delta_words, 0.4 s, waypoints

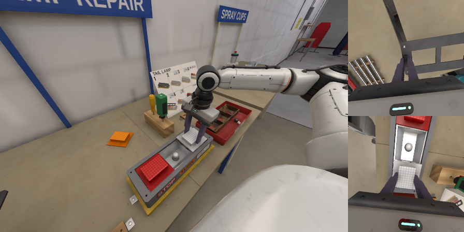R 80 376 351, -6 100 6, -68 -8 72, 55. L -635 269 -131, 0 100 0, 85 0 53, 11. Base. Camera 474, 0 61 80, 100 0 0

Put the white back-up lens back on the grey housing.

R right 3 down 5 tipnear 3 tipright 2 close 6 L right 0 tipaway 0 close 11 B500500500
